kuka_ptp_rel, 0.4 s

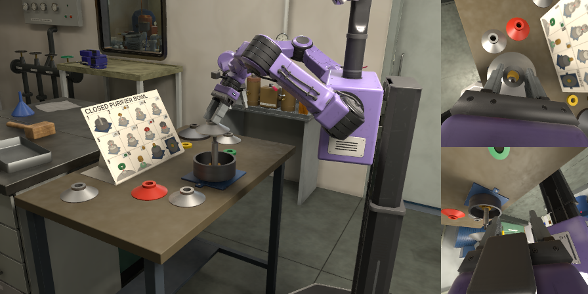R joints 126 44 52 90 120 99 -128, 479 -169 1065, -34 45 -83, -80 -60 0, 62. L joints 129 16 64 101 61 111 88, 507 89 1082, 37 42 -83, 75 -66 0, 46. Torso joints 748. Base. Camera 95 1406 1471, 26 -90 -34, -96 -28 2

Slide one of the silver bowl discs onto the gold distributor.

R: PTP_REL {A1 0.05, A2 0.29, A3 0.05, A4 0.24, A5 0.06, A6 -0.18, A7 0.10}
L: PTP_REL {A1 -1.28, A2 -0.64, A3 -0.27, A4 0.51, A5 -0.80, A6 -0.71, A7 1.55}
L: GRIP(25.0)
